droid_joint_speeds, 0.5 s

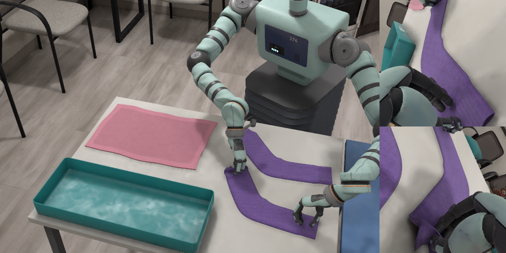R joints 83 15 -69 72 67 -65 40, 567 129 11, 11 -8 -99, 59 81 0, 1, tips 14 35 101, 17 49 103, 4 49 103. L joints 44 60 -15 66 116 -82 -56, 605 423 19, 26 10 -96, -36 93 0, 17, tips 13 -24 104, 18 -53 105, 4 -55 105. Torso joints 171. Base. Camera 1429 714 1072, -56 -52 -64, -68 74 0

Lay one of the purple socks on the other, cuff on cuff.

[0.01, -0.04, 0.00, -0.07, 0.01, 0.02, -0.04, 1.00, 0.001, 0.007, -0.002, -0.001, -0.008, -0.001, 0.000, -0.007, -0.001, 0.02, -0.02, -0.01, -0.01, -0.02, 0.01, 0.01, 0.99, 0.000, -0.007, 0.000, 0.000, 0.010, 0.000, 0.000, 0.008, 0.000, 0.000, 0.000, 0.000, 0.000]
